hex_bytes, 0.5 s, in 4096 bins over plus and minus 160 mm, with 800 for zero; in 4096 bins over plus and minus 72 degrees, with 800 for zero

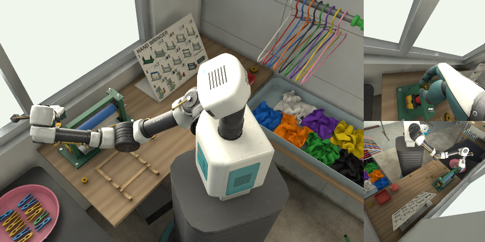R -524 1057 816, -3 100 0, -16 -1 99, 13, tips 13 35 123, 23 55 123, 8 71 128, -10 42 56, -22 42 51. Base. Camera 1255, 0 78 62, 100 0 0

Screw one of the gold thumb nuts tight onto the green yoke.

7FC8037FD800800800FFF7A572687A80785481880E87883E80780780E8008008008037FD7FF
